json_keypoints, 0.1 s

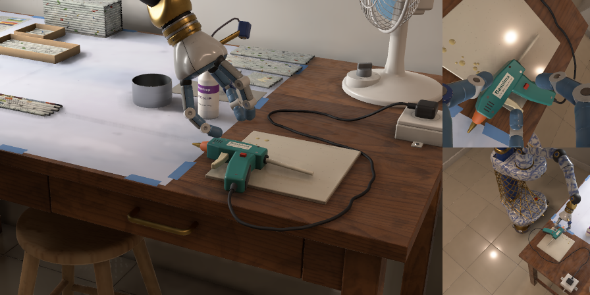R 634 -315 833, -4 -59 -81, -97 -16 17, 56, tips 0 -39 146, 30 17 146, -30 17 146. Camera -370 -750 1282, 83 38 -42, 42 -91 2
{"arm": {"points": [639.1, -244.1, 930.2, 671.3, -308.7, 827.0, 597.2, -321.1, 839.8], "thumb": [0.0, -39.3, 146.2], "index": [30.0, 17.3, 146.4], "middle": [-29.6, 17.2, 146.3]}}

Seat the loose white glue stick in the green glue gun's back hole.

{"arm": {"points": [643.1, -227.3, 919.0, 673.4, -298.4, 819.3, 598.4, -311.3, 836.2], "thumb": [0.0, -37.1, 146.4], "index": [32.3, 18.9, 146.2], "middle": [-31.8, 18.9, 146.1]}}
